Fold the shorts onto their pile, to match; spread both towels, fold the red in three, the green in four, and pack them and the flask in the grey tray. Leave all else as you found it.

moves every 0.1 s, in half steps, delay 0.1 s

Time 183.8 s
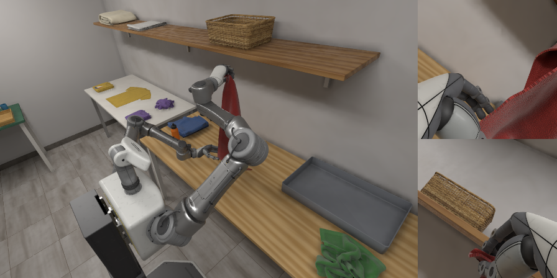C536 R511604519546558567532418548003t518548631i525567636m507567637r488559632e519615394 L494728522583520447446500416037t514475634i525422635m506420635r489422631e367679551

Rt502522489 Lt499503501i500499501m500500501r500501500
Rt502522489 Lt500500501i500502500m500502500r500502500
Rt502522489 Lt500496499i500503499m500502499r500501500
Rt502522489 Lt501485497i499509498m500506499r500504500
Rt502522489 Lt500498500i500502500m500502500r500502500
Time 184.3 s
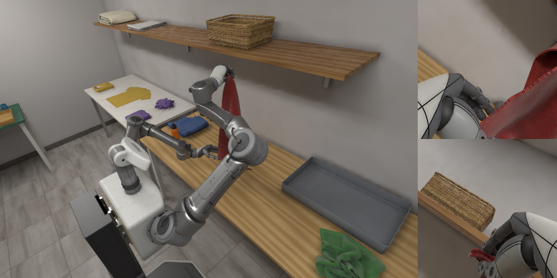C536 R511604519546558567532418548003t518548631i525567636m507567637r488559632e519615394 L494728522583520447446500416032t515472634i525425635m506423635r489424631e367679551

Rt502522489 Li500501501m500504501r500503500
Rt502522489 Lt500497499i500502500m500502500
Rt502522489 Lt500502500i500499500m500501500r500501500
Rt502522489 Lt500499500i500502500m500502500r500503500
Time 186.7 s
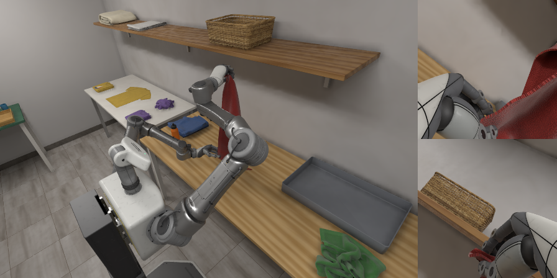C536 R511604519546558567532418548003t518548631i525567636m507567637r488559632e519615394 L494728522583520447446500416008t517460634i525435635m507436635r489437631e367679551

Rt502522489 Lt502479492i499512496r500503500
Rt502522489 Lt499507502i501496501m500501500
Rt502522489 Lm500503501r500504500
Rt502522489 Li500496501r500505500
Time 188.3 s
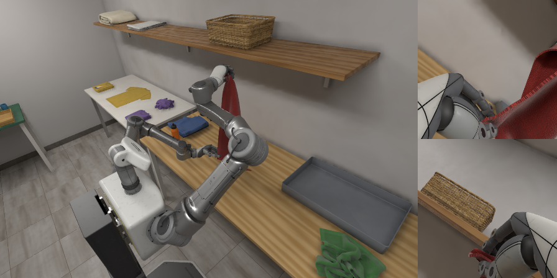C536 R511604519546558567532418548003t518548631i525567636m507567637r488559632e519615394 L494728522583520447446500416000t518456633i525440634m506444636r489445631e367679551

Rt502522489 Lt503472486r500501500
Rt502522489 Lt503473486
Rt502522489 Lt503473486
Rt502522489 Lt503473486
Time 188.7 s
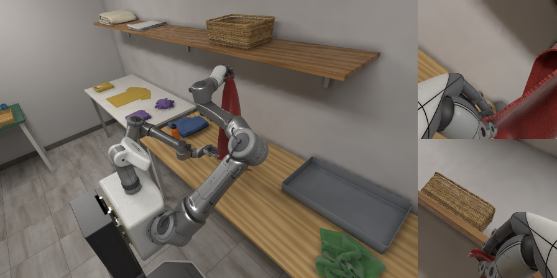C536 R511604519546558567532418548003t518548631i525567636m507567637r488559632e519615394 L494728522583520447446500416000t518455633i524440634m505445636r489447631e367679551

Rt502522489 Lt503473486
Rt502522489 Lt503473487
Rt502522489 Lt503473487
Rt502522489 Lt503473486
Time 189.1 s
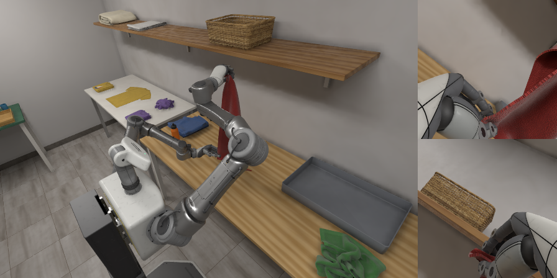C536 R511604519546558567532418548003t518548631i525567636m507567637r488559632e519615394 L494728522583520447446500416000t518455633i524440634m505445636r489447631e367679551

Rt502522489 Lt503473486
Rt502522489 Lt503473486
Rt502522489 Lt503473487
Rt502522489 Lt503473487
R503498492t502522489 L498498500t503473487
R510504485500500502500t502522489 L492496509502502502500t503473486
R522512475498502502500t502522489e511508480 L487494520502504502500t503473486e486480498
R534520463495502503500t502522489e518512466 L480488535503506505500t503473486e479470495
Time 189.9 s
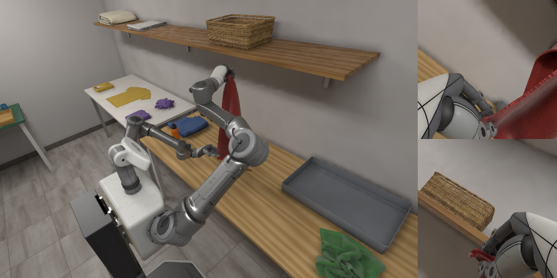C536 R512604519546558567533418548003t518548631i525567636m507567637r488559632e520615393 L494728523582521447446500416000t518455633i524440634m505445636r489447631e366678550

R542526454493502505500t502522489e523516459 L475486543505506505500t503473486e471470493
R546530453493502505500t502522489e527518458 L474482546505506505500t503473487e469470491
R546534455493502505500t502522489e525518459 L474482546505508505500t503473487e471474491
R543536458493502505500t502522489e522518461 L477480545505508507500t503473486
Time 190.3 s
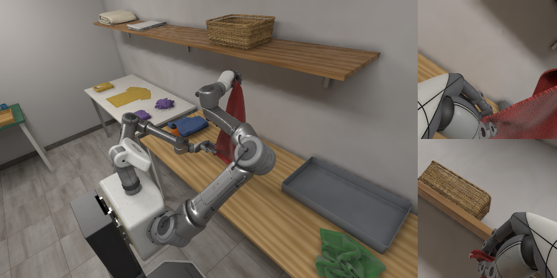C536 R520610511545562564536421550003t518548631i525567636m507567637r488559632e524617385 L489725531579524444442501418000t518455633i524440634m505445636r489447631e360672549

R541536458493504507500t502522489e522518463 L479478543505506507500t503473486
R541538458493504507500t502522489i497479492e520518463 L479476541503506505500t503473486
R539540460493502505500t502522489 L479476541503506505500t503473486
R539544462493502505500t502523489 L481474542503506505500t503473486
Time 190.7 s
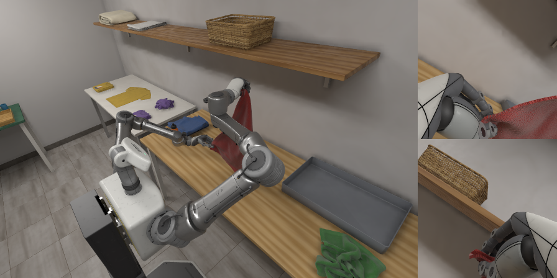C536 R529618503544567560540425553003t518547631i524566636m507567637r488559632e529621376 L484722540575529441438500422000t518455633i524440634m505445636r489447631e354668547

R539548462493502505500t502523489i498479492 L483468540504506503500t503473486
R539552460493504505500t502523489 L483464540504504503500t503473486
R537554461493504507500t502523489m499488495 L484462538504504503500t503473486
R534554463491502507500t502524489e513520468 L486460536504504503500t503473486
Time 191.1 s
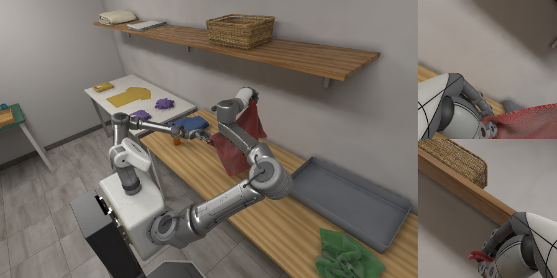C536 R537628496543571557543429556003t518547632i524566636m507566636r488559632e533626368 L480716549572533438435500424000t518455633i524440634m505446636r489447631e347669545

R532552467491502505500t502524489e511518471 L487462532504506503500t503473486
R529550472493502505500t502524488m500488494e510518477 L490464527504506503500t503473486
R524544478493502505500t502524488i498479492r500499499 L494468523505504505500t503473486
R520538479495502505500t502524488 L497468518513504508500t503473486
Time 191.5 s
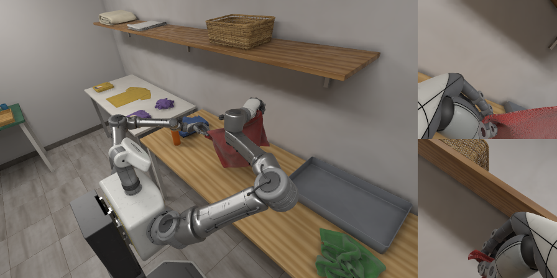C536 R544640489540575552547434559003t518547632i524566636m506566637r488559632e535630362 L478709557568536436432500427000t518455633i524440634m505446636r489447631e344672544

R517534481495502503500t502524488 L498468514520506511500t503473486
R515530482495502503500t502524488 L496470512524506512500t503473486
R513528484t502525488 L496474510526504512500t503473486
R510528485498502502500t502525488 L498476510526504512500t503473486
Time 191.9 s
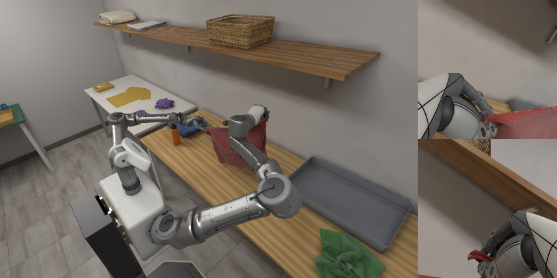C536 R548648486539578549549438561003t518546632i526565636m506566636r488559631e537633359 L477704561563548439429504430000t518455633i524440634m505446636r489447631e345667544

R510526485498502502500t502525488 L499474508526506512500t503473486
R510524487495500503500t502525488 L499476508524506512500t503473487
R510524489495500503500t502525488 L499476506524506512500t503473487
R508524489t503525488i496479492r500499500 L501476504524504512500t503473486
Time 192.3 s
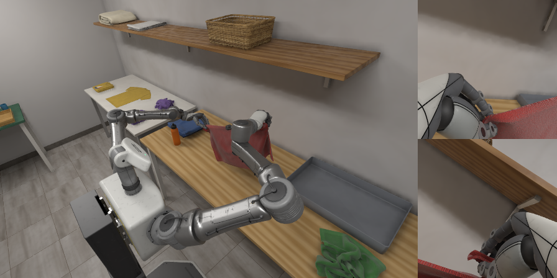C536 R550654484538580547551440561003t518546632i526565636m506566636r488559631e538636357 L476700564556564447426510434000t518455633i524440634m505446636r489447631e346662543

R508524489498502502500t503525488e503506496 L502476502526504512500t503473486
R508526489t503525488m500487495 L502476502526506512500t503473486e516480501
R508526489495500503500t503526487 L502476502524504512500t503473486e518480501
R508528489t503526487i498479491 L502474502525500510500t503473486e510486500
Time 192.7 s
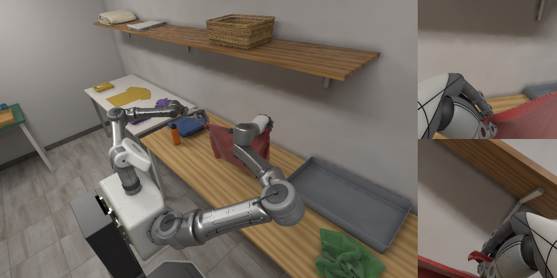C536 R552659482537581545552442562003t518546632i524565636m507566636r488558631e539637356 L476696565548577458422515439000t518455633i524440634m505446636r489447631e348659543

R508526489497502504500t503526487m499487494r501499500 L502476500527498506500t503473487
R508526491498502502500t503526487 L500474502528496504500t503473487
R506526491496502501500t503526487 L500476500528496504500t503473486
R505528493t503526487 L500476500528494504500t503473486
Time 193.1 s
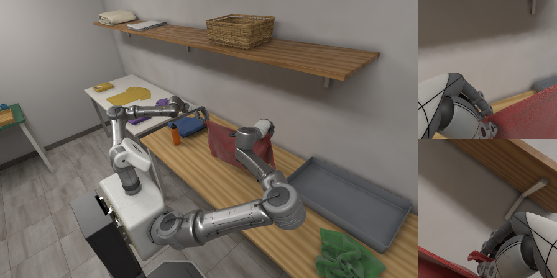C536 R553665481536583543554444563003t518546633i525564636m507565637r489558632e540640355 L477692567543586473422521441000t518455633i524440634m505446636r489447631e348656543

R507528493498500502500t503526487 L502476498528496502500t503473486
R507528493497500504500t503526487 L502476500528496502500t503473487
R506528491t503526487 L502476500528496504500t503473487
R503528492498500502500t503526487 L502476500528496504500t503473486
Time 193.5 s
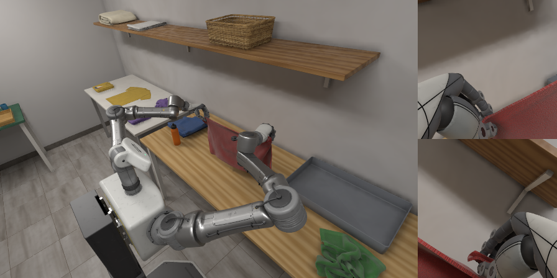C536 R555671480535584541555446564003t518546633i525564636m507565637r489558632e541642354 L477688568541591492423530444000t518455633i524440634m505446636r489447631e348655542

R505528493496502501500t503526487 L502476498528496504500t503473486
R505528493495502503500t503526487e503506505 L502478498528496504500t503473486
R503526494t503526487e503506505 L502480498526496504500t503473487
R503520494498500502500t503527487 L502482498520496503500t503473487
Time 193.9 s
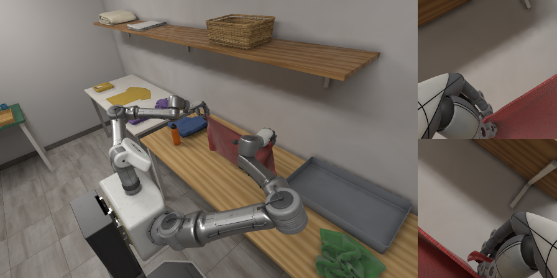C536 R556678479534586538557449565003t518545633i525564636m507565637r489558632e542644354 L477683570538592512424538448000t518455633i524440634m505446635r489447631e350655543

R501514494t503527487 L502486498514498502500t503473487
R501506496t503527487 L500492498508498501500t503473487
Rt503527487 Lt503473487
Rt503527487 Lt503473487
